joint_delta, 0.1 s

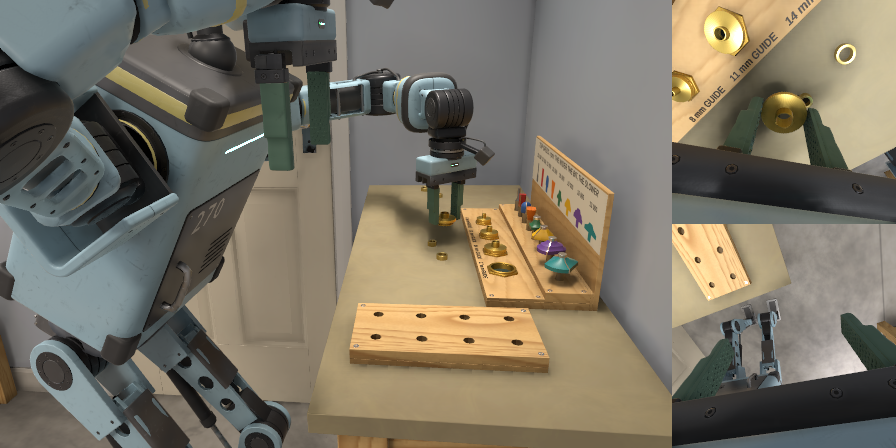R joints 152 59 -80 119 -54 114 -111, 349 -275 301, 1 -1 -100, 0 -100 1, 110. L joints 122 54 -92 116 92 -90 14, 459 248 58, 0 1 -100, -74 -67 0, 43. Torso joints 386. Base. Camera 509 -751 396, -25 91 -33, 97 25 -4

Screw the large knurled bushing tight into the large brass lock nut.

R500500500500500499500500 L497435507449500498602490 B500500500
